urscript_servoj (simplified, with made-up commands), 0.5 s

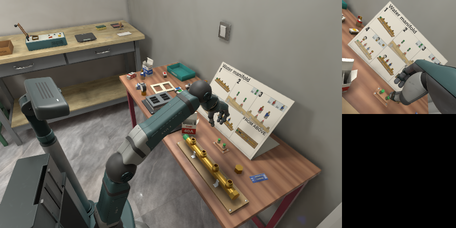R joints -17 12 54 75 1, 571 170 153, 4 2 -100, 96 28 4, 22, tips 15 28 125, 21 65 125, 4 65 125. Torso joints 191. Base. Camera 209 -407 721, 21 75 -62, 96 -28 -1
servoj([-0.2921, 0.2138, 0.9358, 1.3073, 0.0119])
rq_move(197)
set_thumb([0.015, 0.028, 0.125])
set_index([0.021, 0.065, 0.125])
set_middle([0.004, 0.065, 0.125])
set_torso([0.191])
set_base([0.000, 0.000, 0.0000])

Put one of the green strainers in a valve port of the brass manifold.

servoj([-0.2145, 0.3049, 0.9232, 1.2647, -0.0014])
set_thumb([0.015, 0.029, 0.124])
